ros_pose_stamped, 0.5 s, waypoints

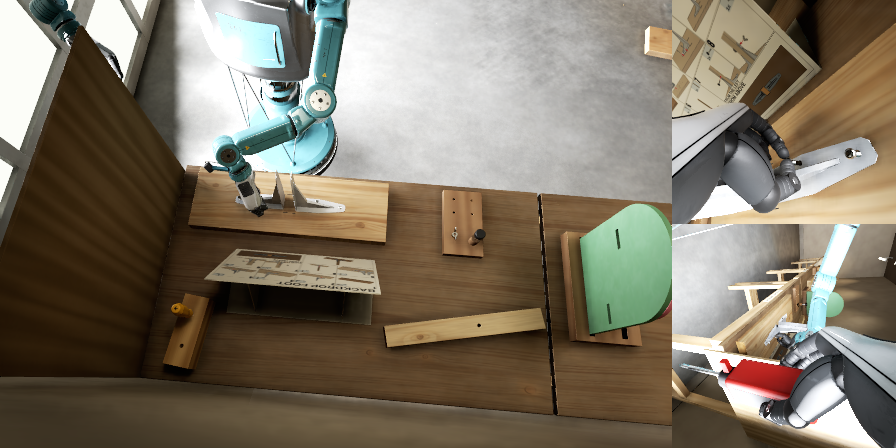R 450 -311 262, 68 14 -72, -18 98 2, 36, tips 16 19 125, 22 69 125, 4 70 125. L 599 163 59, -25 21 -95, -84 -54 10, 0, tips 18 -36 106, 19 -55 108, 7 -45 66. Base. Camera 1030 502 1294, -32 -8 -94, -26 97 1
right_pose: {position: {x: 0.4496, y: -0.3108, z: 0.2617}, orientation: {x: -0.083, y: 0.924, z: 0.041, w: 0.371}}
right_gripper: {position: 0.0359}
right_thumb: {thumb_x: 0.0159, thumb_y: 0.0191, thumb_z: 0.1246}
right_index: {index_x: 0.0217, index_y: 0.0694, index_z: 0.1251}
right_middle: {middle_x: 0.0043, middle_y: 0.0705, middle_z: 0.1249}
left_pose: {position: {x: 0.5995, y: 0.1634, z: 0.0592}, orientation: {x: -0.862, y: 0.480, z: 0.161, w: 0.030}}
left_gripper: {position: 0.0000}
left_thumb: {thumb_x: 0.0178, thumb_y: -0.0358, thumb_z: 0.1065}
left_index: {index_x: 0.0191, index_y: -0.0547, index_z: 0.1083}
left_middle: {middle_x: 0.0067, middle_y: -0.0445, middle_z: 0.0656}
base: {forward: 0.0000, left: 0.0000, turn_left: 0.000}

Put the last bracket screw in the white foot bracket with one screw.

right_pose: {position: {x: 0.4492, y: -0.3108, z: 0.2625}, orientation: {x: -0.083, y: 0.924, z: 0.041, w: 0.371}}
right_gripper: {position: 0.0209}
right_thumb: {thumb_x: 0.0189, thumb_y: 0.0531, thumb_z: 0.1146}
right_index: {index_x: 0.0205, index_y: 0.0483, index_z: 0.1182}
right_middle: {middle_x: 0.0048, middle_y: 0.0598, middle_z: 0.1216}
left_pose: {position: {x: 0.5972, y: 0.1677, z: 0.0591}, orientation: {x: -0.865, y: 0.492, z: 0.090, w: -0.038}}
left_gripper: {position: 0.0001}
left_thumb: {thumb_x: 0.0180, thumb_y: -0.0391, thumb_z: 0.1047}
left_index: {index_x: 0.0190, index_y: -0.0517, index_z: 0.1072}
left_middle: {middle_x: 0.0067, middle_y: -0.0446, middle_z: 0.0650}
base: {forward: 0.0000, left: 0.0002, turn_left: 0.000}
